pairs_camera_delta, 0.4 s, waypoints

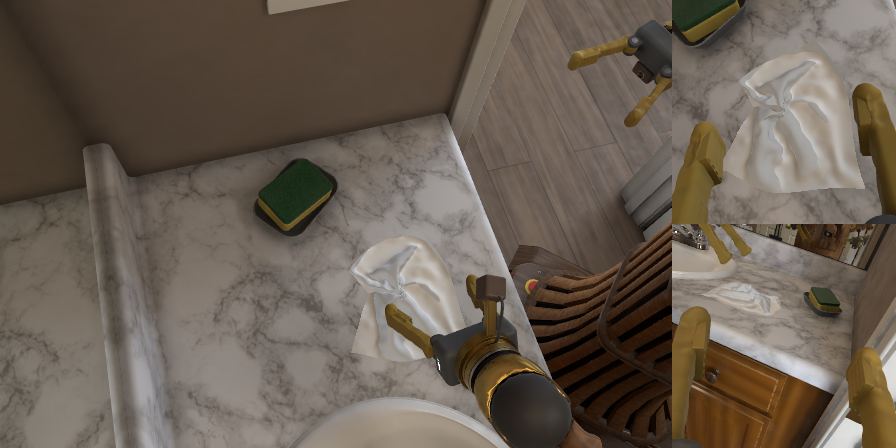R 376 -190 872, -84 52 -18, -55 -76 34, 100. L 122 97 770, -29 -38 88, 94 -31 17, 94. Camera 841, 3 -42 -91

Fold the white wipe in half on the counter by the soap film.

L: position x=+7 y=+26 z=+16 rotation rx=+2.0 ry=+0.5 rz=+3.3 grip=-40
